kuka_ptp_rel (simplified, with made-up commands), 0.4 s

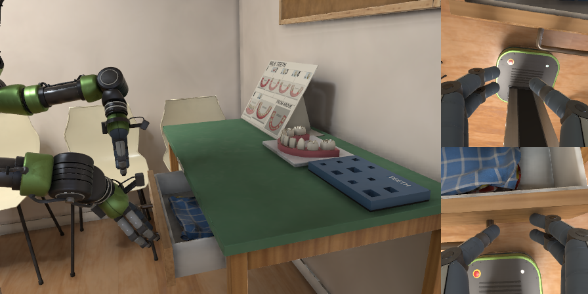R joints -9 -32 106 52 -47 57, 354 -125 731, 57 1 -82, 1 -100 0, 38, tips 0 -28 145, 12 27 147, -12 27 147. L joints -8 -23 121 39 -91 102, 310 121 811, -1 1 -100, 2 -100 -1, 38, tips 0 28 146, 12 -27 147, -12 -27 147. Torso joints 642. Base. Camera 333 -838 1147, 26 92 -30, 96 -28 -4

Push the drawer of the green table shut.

R: PTP_REL {A1 1.34, A2 3.29, A3 -4.04, A4 3.85, A5 1.76, A6 -6.79}
R: GRIP(38.4)
L: GRIP(37.9)
